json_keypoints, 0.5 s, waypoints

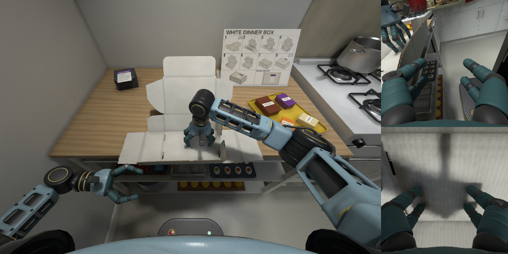R 450 -36 856, 1 0 -100, -3 100 0, 74, tips 18 -46 131, 19 44 130, -19 44 131, -19 -46 131. L 266 187 871, 2 -96 -27, -98 4 -20, 62, tips 19 39 131, 19 -39 131, -19 -39 131, -19 39 131. Base. Head 0 52. Camera 124 1 1373, 62 0 -79, 0 -100 0
{"right": {"points": [449.2, -35.9, 976.3, 451.3, -83.0, 856.3, 448.3, 11.1, 856.3], "thumb": [18.4, -46.0, 130.7], "index": [18.6, 44.3, 130.5], "middle": [-18.6, 43.8, 130.7], "ring": [-18.6, -45.6, 130.8]}, "left": {"points": [263.6, 301.9, 904.0, 226.1, 188.0, 863.0, 306.2, 185.1, 879.3], "thumb": [18.5, 39.2, 131.3], "index": [18.6, -38.7, 131.3], "middle": [-18.6, -38.8, 131.1], "ring": [-18.6, 38.7, 130.9]}, "base": [0.0, 0.0, 0.000], "head": [-0.002, 0.908]}

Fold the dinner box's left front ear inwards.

{"right": {"points": [449.6, -36.6, 967.9, 450.9, -83.4, 847.9, 448.5, 10.4, 847.9], "thumb": [18.4, -44.0, 131.7], "index": [18.6, 46.4, 131.8], "middle": [-18.6, 47.0, 132.0], "ring": [-18.6, -45.3, 130.9]}, "left": {"points": [268.0, 292.2, 911.0, 230.1, 181.4, 862.2, 310.9, 177.3, 878.3], "thumb": [18.5, 40.0, 131.3], "index": [18.6, -39.1, 131.3], "middle": [-18.6, -39.1, 131.2], "ring": [-18.6, 39.0, 130.9]}, "base": [-0.1, 0.2, 0.000]}
